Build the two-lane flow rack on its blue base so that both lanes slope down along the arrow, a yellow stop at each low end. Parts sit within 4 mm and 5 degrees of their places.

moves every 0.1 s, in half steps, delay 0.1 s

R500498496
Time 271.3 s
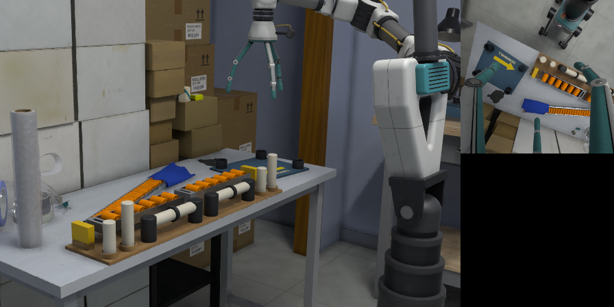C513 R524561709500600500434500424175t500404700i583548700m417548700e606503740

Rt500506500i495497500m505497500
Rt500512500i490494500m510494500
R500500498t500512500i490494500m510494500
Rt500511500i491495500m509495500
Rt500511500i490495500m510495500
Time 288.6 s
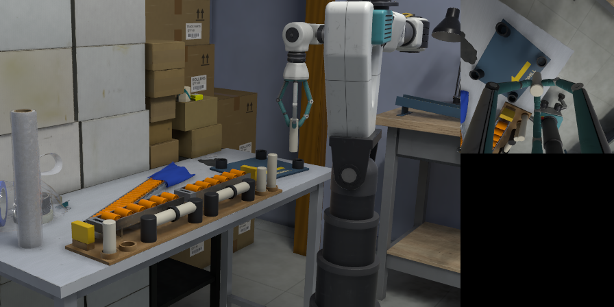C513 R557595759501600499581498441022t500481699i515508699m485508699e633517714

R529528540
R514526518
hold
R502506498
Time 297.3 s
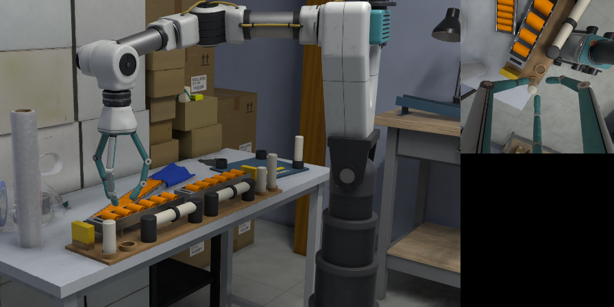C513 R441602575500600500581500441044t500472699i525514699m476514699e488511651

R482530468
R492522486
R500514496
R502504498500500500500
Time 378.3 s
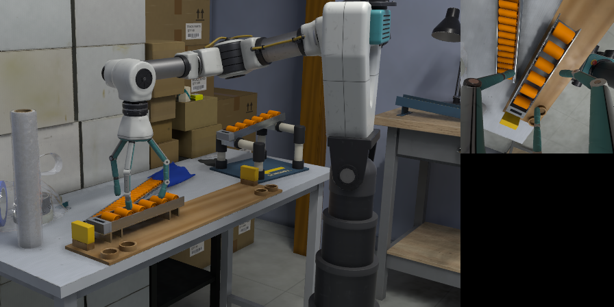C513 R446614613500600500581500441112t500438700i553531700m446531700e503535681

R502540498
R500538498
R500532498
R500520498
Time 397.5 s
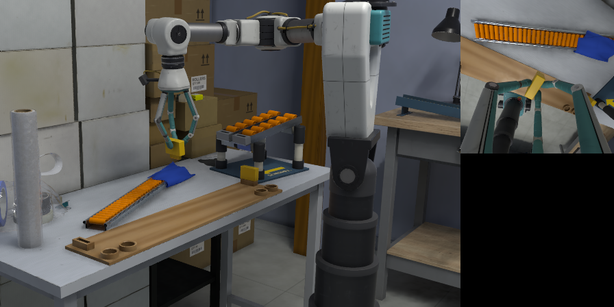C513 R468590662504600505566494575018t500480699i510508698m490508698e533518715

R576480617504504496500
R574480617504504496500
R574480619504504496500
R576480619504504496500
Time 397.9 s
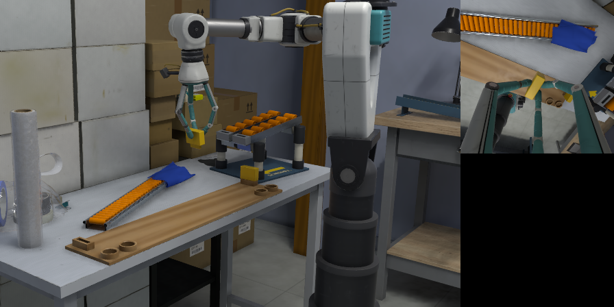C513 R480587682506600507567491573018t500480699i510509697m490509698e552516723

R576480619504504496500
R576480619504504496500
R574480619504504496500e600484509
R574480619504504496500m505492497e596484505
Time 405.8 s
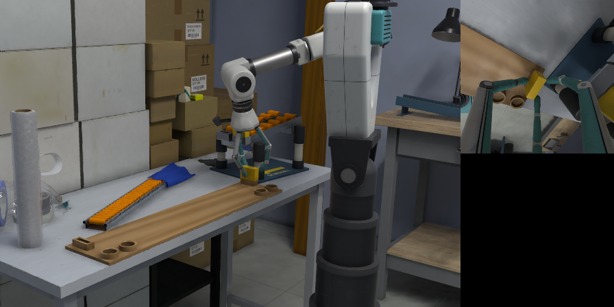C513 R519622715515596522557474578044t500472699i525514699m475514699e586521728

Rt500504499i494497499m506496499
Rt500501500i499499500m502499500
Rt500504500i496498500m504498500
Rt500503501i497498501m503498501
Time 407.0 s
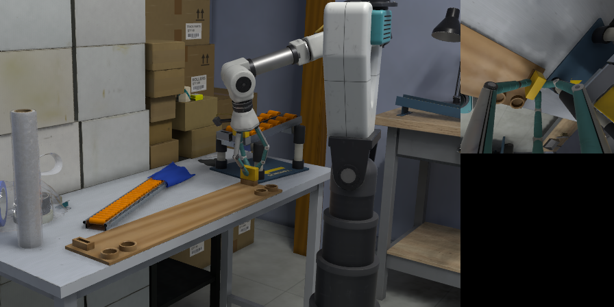C513 R519622714514596522557474578019t500479699i511509697m490509697e586521728

hold
hold
hold
hold
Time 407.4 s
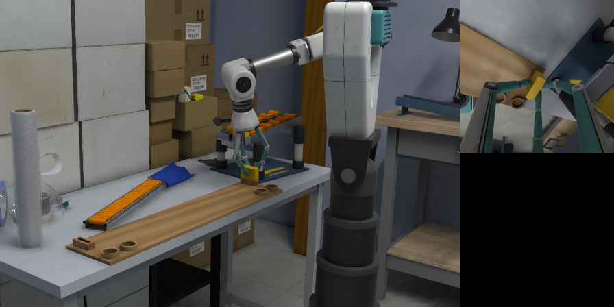C513 R519622715514596522557474578019t500479699i510509697m490509697e586521728

hold
R502476498
R502450498
R500416498
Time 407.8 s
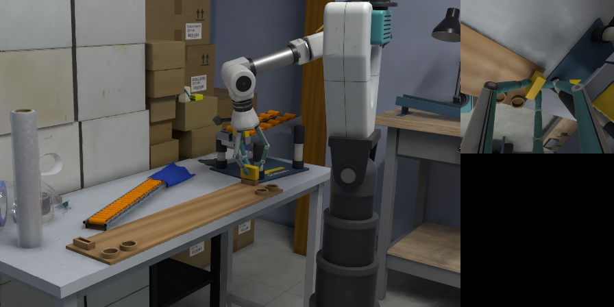C513 R519621715515596522557474578018t500479699i510509697m491508697e586520728

R500392498
R500374498
R502366498
R498362500e516466500
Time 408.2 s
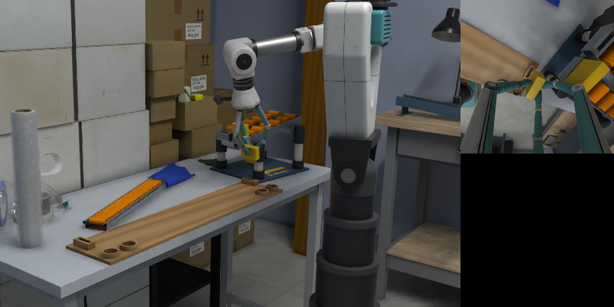C513 R519604715514596522557474578018t500480699i509509697m491509697e590516728

R492362508e506468500
R478370526502504498500e488470502
R463384545502508496500
R445408569502512494500
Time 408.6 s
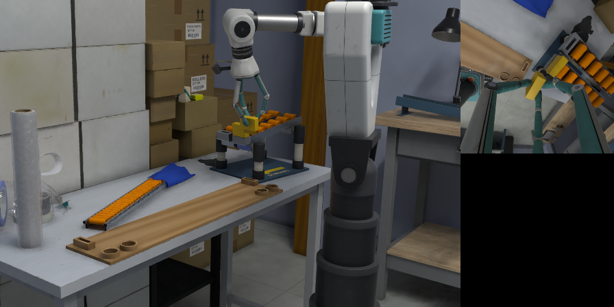C513 R517582718514596522557473577018t500480699i509509697m491509697e591511728

R433430585502514494500
R425456597504516494500
R425482601504516494500
R435518595506514494500
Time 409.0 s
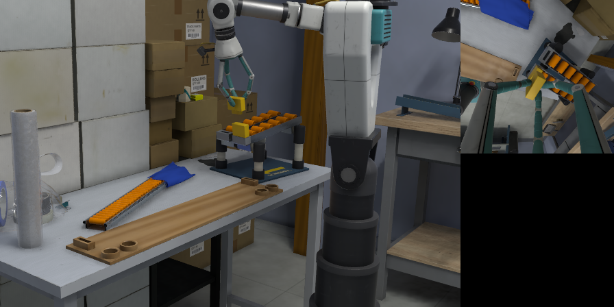C513 R506571732520596521563471572018t500480699i509509697m491509697e581509729

R449548583506512496500
R471566558
R490568534504504500500
R502556514
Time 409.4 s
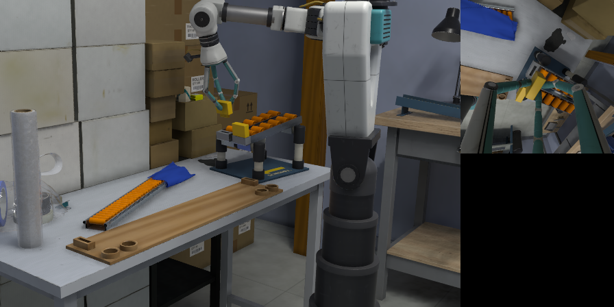C513 R497579745524595522566468567018t500480699i509509697m491509697e570510728

R504538506
R504520500
R502508498
hold
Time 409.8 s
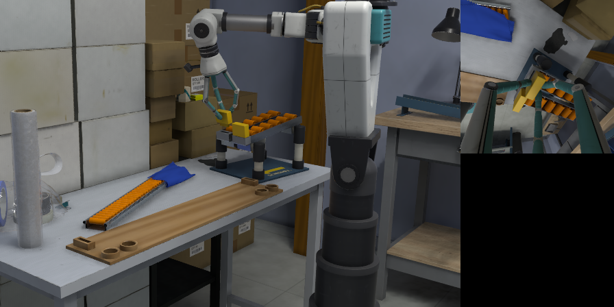C513 R498585746524594522567467567018t500480699i509509697m491509697e570513728

hold
hold
R502500498496500504500
R504504498492502508500
R504510500
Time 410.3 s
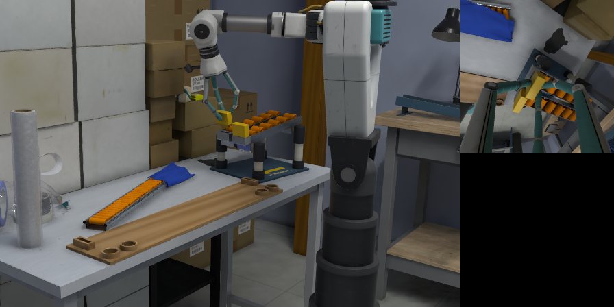C513 R498586746523595522567468567018t500480699i509509697m491509697e570513728

R504516500
R504520500
R504522500
R506524500
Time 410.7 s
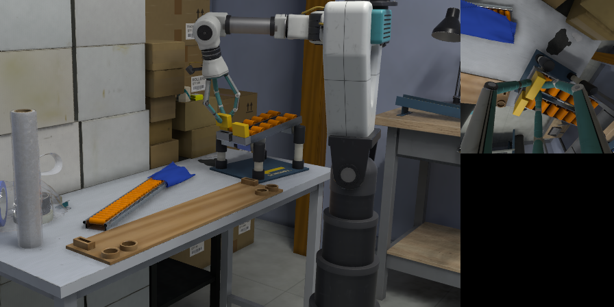C513 R498589747521596519568472568018t500480699i509509697m491509697e572514728

R506524498
R504516498
R504506496
hold
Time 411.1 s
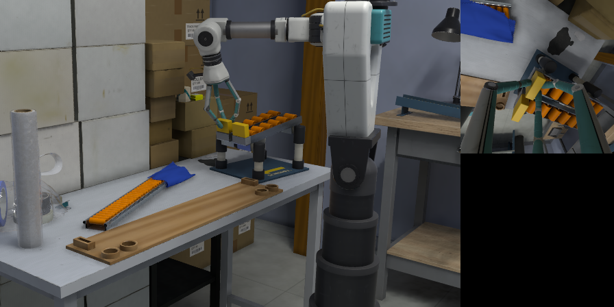C513 R498593747521596519568472567018t500480699i509509697m491509697e573515728

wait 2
Rt500508498i496495499m504495499
R502498496t500503500i499498500m501498500
Rt500499500i501500500m499500500
Rt500499500i501501500m499501500
Rt500498500i502501500m498501500
Rt500498500i502501500m497501500
Rt500494500i508503501m492503501
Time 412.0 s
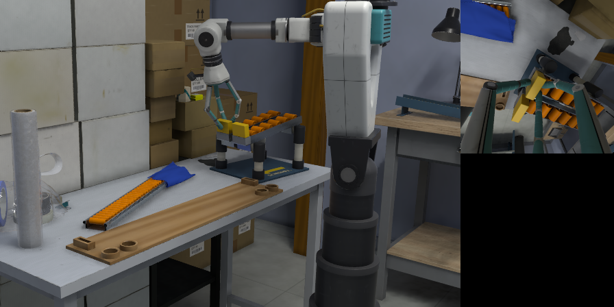C513 R499593747521596519568472567021t500478699i510510697m491510697e573515728

Rt500493500i511504501m488504501
Rt500495500i511504502m489504502
Ri507502502m492502502
R500494496i504501501m496501501
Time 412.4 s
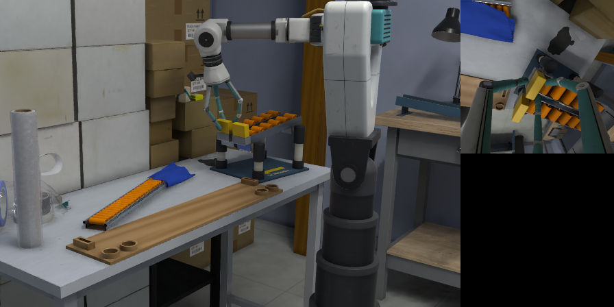C513 R499593747521596519568472568040t500471699i521514698m479514698e573515728

R498474494
R496448488500500502500m499500500
R490420470496500506500i501500500m499500500e504472502
R487404448492500512500t500497500i504502500m496502500e514470502
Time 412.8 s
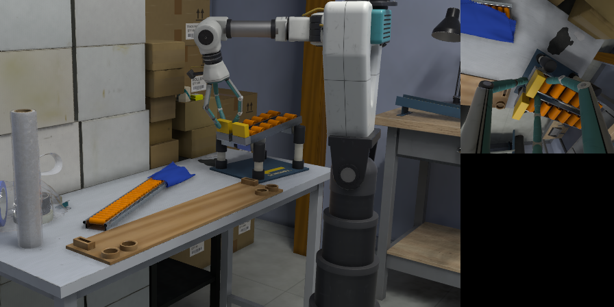C513 R498590746521596519568472568045t500470699i525515699m475515699e573514728

R485412416484500518500t500491500i508505500m491505500
R486430394478500524500t500489500i510506500m490506500
R488452394476500524500
R489466408478500522500
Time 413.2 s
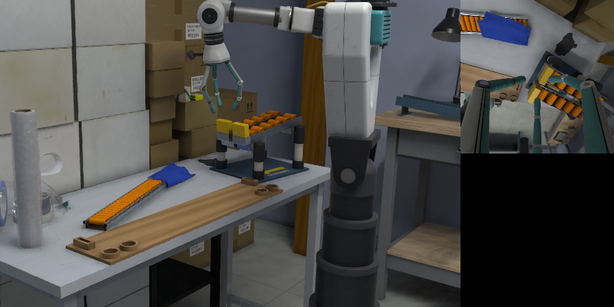C513 R495577735512599512570484569062t500462699i532519699m468519699e576510728

R491476432484500518500
R495482452490500512500
R498488472494500506500
hold
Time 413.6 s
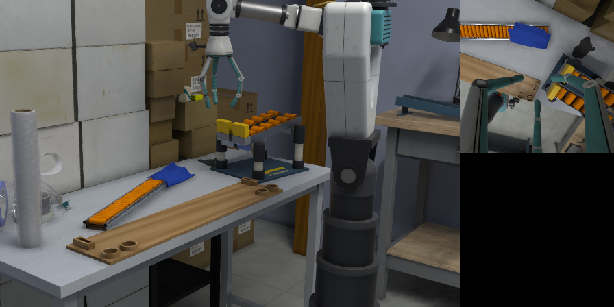C513 R493572721501600502571498570069t500459699i535521699m465521699e580510729

hold
hold
hold
hold
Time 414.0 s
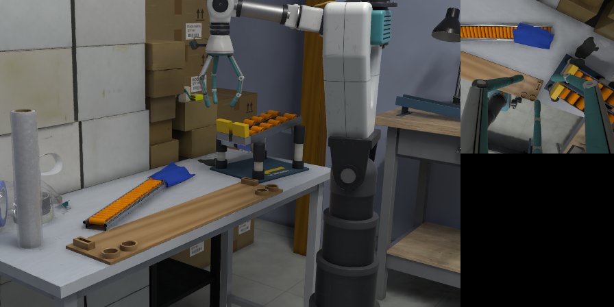C513 R493572720500600500571500570069t500459699i535521699m465521699e581510729

hold
hold
hold
R500498496
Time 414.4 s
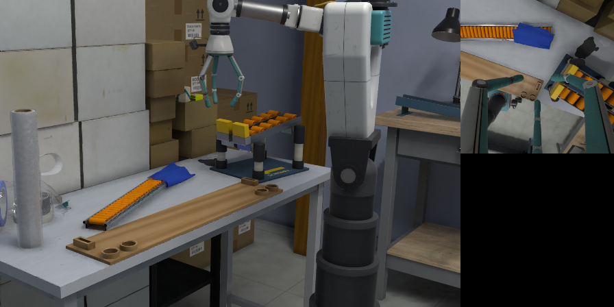C513 R493572720500600500571500570069t500459699i535521699m465521699e581510729

hold
hold
hold
hold
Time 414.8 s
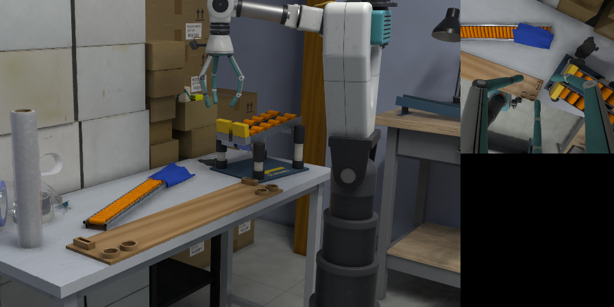C513 R493572720500600500571500570069t500459699i535521699m465521699e581510729

done
